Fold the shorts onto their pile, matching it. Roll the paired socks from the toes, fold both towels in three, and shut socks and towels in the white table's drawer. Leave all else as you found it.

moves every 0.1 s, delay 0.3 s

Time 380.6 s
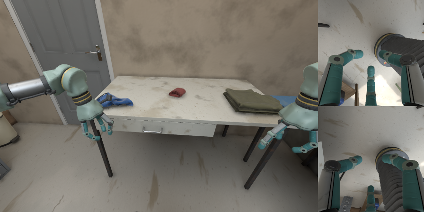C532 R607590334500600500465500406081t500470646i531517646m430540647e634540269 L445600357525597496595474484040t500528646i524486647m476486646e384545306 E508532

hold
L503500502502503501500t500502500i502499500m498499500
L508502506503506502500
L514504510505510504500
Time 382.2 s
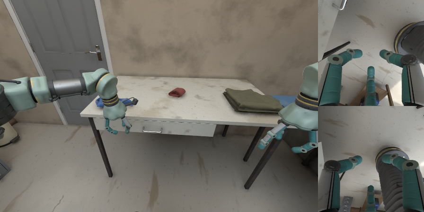C532 R607591334500600500465500406081t500470646i531517646m430540647e633540268 L462608372509599511580500440044t500530646i526485647m474485646e403543321 E508532

L521514520510519507500
L520515520510518507500
L519515520509518507500
L518517520510518507500
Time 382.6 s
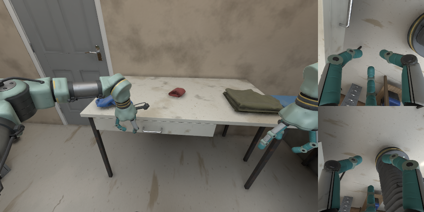C532 R607591334500600500465500406081t500470646i531517646m430540647e633540268 L468612379504598520566513426044t500530646i526485647m474485646e410544324 E508532

L518519520510518507500
L518521521510518507500
L518523521510518507500
L519524521510518507500
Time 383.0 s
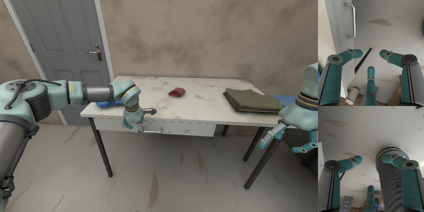C532 R607591334500600500465500406081t500470646i531517646m430540647e633540268 L475617385501596529549525416044t500530646i526485647m474485646e417546328 E508532

L518524521510518507500
L517524521509518507500
L516523520509518507500
L514522518508516506500
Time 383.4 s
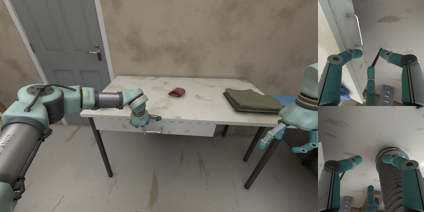C532 R607591334500600500465500406081t500470646i531517646m430540647e633540268 L481625393501592540527538412044t500530646i526485647m474485646e426552331 E508532

L513521517508515506500
L511519515507513505500
L510517513506512504500
L508514510505509503500
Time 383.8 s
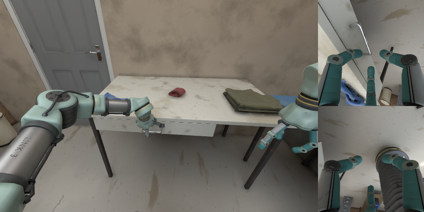C532 R607591334500600500465500406081t500470646i531517646m430540647e633540268 L486632400502588548508547412044t500530646i526485647m474485646e431557332 E508532

L506510508504507502500
hold
L501502502502502501500
hold
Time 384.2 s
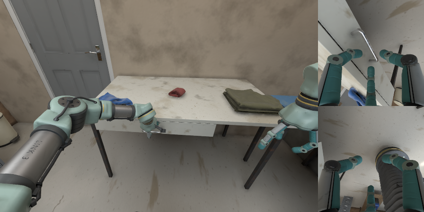C532 R607591334500600500465500406081t500470646i531517646m430540647e633540268 L490638404505585553495553415044t500530646i526485647m474485646e435562333 E508532

hold
L499499499
hold
hold
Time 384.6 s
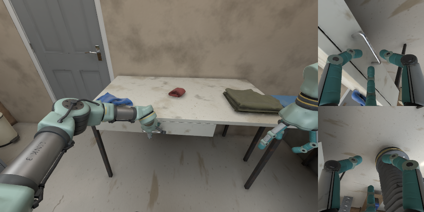C532 R607591334500600500465500406081t500470646i531517646m430540647e633540268 L491639405505584554492554416044t500530646i526485647m474485646e436562333 E508532

hold
L498499499
L497499499
hold
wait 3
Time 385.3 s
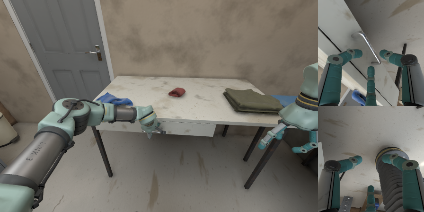C532 R607591334500600500465500406081t500470646i531517646m430540647e633540268 L490639406505584554492554417044t500530646i526485647m474485646e436562333 E508532

E498507
E495524
E492540
E491543
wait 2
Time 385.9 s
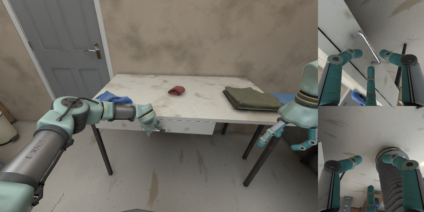C534 R606590335500600500466500406081t500470646i531517646m430540647e633539270 L488638406504584554493554416044t500530646i526485647m474485646e434562333 E508535

hold
hold
hold
hold
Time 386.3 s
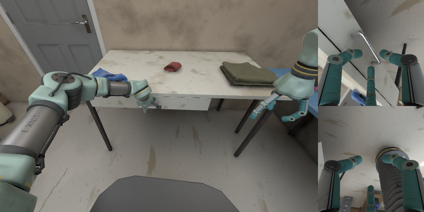C542 R603588338500600500469500405081t500470646i531517646m430540647e631537274 L484636406503584554495554416044t500530646i526485647m474485646e432559332 E506542

hold
L499501501
L499504503
L499508506
L500511508
L500514510
L500515512
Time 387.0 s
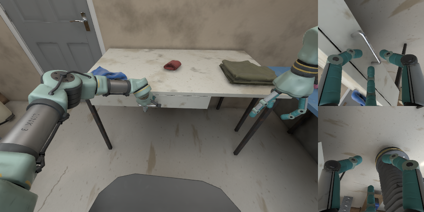C542 R603587339500600500469500405081t500470646i531517646m430540647e631537274 L483636407503584554495555416044t500530646i526485647m474485646e432560332 E506542

L499515513
L499516512
L499514512
L499514510
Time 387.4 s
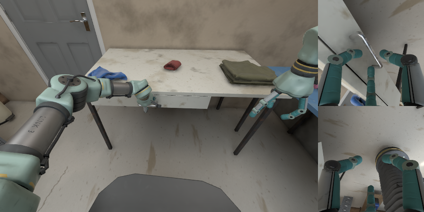C542 R603588339500600500469500405081t500470646i531517646m430540647e631537274 L484641410503584554495554416044t500530646i526485647m474485646e435563332 E506542

L500511508
L499509506
hold
hold
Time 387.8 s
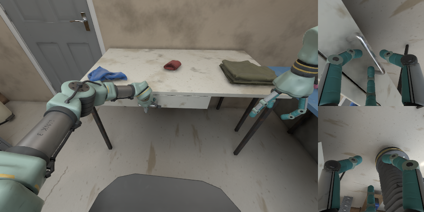C542 R603588339500600500469500405081t500470646i531517646m430540647e631537274 L484646414503584554495554416044t500530646i526485647m474485646e440570332 E506542

hold
hold
hold
Lt500495500i495503500m504502500
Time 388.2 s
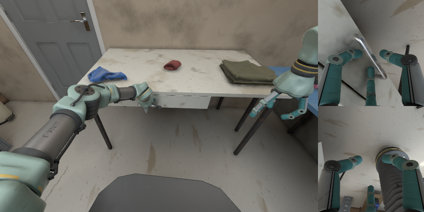C542 R603587338500600500469500405081t500470646i531517646m430540647e631537274 L484648416503584554495554416044t500530646i526485647m474485646e442571332 E506542

hold
Lt500495500i495503500m504502500
Lt500495500i495503500m504502500
Lt500495500i495503500m504502500
Lt500495500i495503500m504502500
Lt500495500i495503500m504503500
